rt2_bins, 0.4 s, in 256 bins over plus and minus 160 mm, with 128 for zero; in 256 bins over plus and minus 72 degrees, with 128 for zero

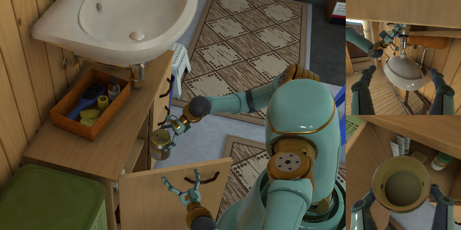R 474 -45 218, 57 44 -70, 62 -79 0, 60, tips 0 -37 97, 0 34 97. L 373 127 302, 55 -83 0, 83 55 0, 83, tips 0 47 97, 0 -47 97. Camera 283 780 1214, 13 -68 -72, -96 -26 7

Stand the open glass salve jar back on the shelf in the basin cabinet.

0 160 96 70 128 128 104 117 128 128 128 128 128 128 127 138 128 128 128 128 0 128 128 128 128 128 128
